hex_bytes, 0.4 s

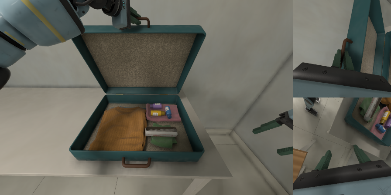R 414 306 189, -29 93 24, -59 -37 71, 70. L -39 -39 529, 52 24 82, 0 96 -28, 10. Base. Head 0 34. Camera 521, 0 56 83, 100 0 0

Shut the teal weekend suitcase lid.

8008008008008008005C977A7B38DB800800800ED66E8800800800800
